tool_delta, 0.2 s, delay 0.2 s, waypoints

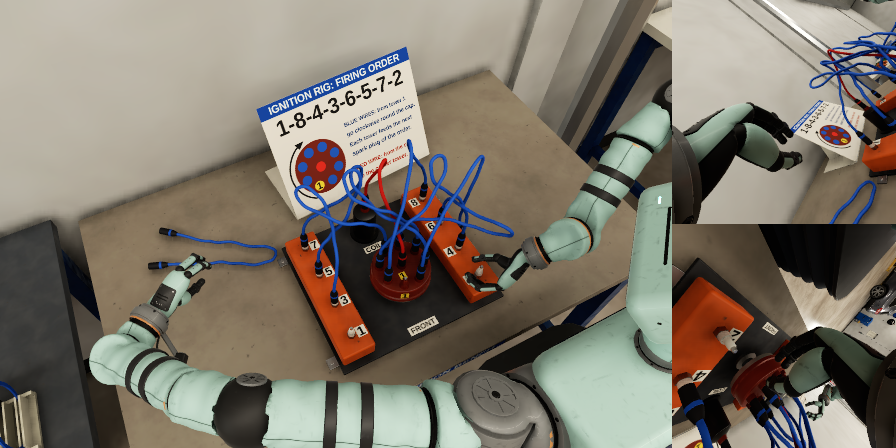R 263 917 508, -74 44 50, -33 41 -85, 22, tips 13 22 104, 20 57 105, 5 57 106. L -274 812 445, 30 66 69, -30 75 -59, 22, tips 13 -22 105, 20 -57 105, 5 -57 105. Base. Camera 1052, -2 83 56, 100 3 0

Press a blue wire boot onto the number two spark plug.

R531459490468497487501t501500500m500501499 L499500500500501499501t500500500i500500500m500500500 B500500500
